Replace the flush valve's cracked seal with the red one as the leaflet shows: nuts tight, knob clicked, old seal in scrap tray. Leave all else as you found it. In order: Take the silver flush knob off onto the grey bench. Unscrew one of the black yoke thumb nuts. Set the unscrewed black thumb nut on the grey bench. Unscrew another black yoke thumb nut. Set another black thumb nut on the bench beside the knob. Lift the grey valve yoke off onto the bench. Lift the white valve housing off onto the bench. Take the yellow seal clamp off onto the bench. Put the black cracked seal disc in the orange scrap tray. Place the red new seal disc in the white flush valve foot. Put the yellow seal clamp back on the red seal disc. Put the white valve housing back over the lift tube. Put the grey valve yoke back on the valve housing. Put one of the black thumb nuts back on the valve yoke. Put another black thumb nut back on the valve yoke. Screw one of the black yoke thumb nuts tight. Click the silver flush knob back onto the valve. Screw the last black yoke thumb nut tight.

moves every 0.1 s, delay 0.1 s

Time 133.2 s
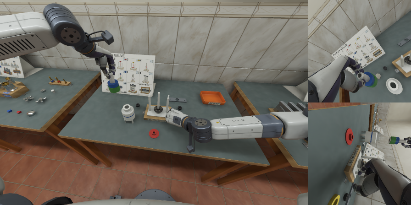C544 R524621344517560578403498523017t515524624i516567625m506543574r490540565l478539559e618562288 L448562361500600500486500401017t516471624i524439625m506439625r490457556l478458551e378523286 E503545

R448495503500494500500i500502500m500500501r500500501l500500501
R461497510500495500500
R479499517
R494501523i499501500e492495506
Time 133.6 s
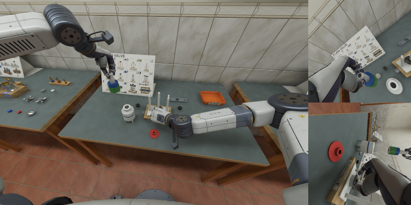C544 R505620347511560579401498515015t515525624i516568625m506543574r490540566l478539560e603563301 L448563361500600500486500401017t516471624i524439625m506439625r490457556l478458551e378523286 E503545

R502502526e496494503
R503502525
R503502518
R502502511
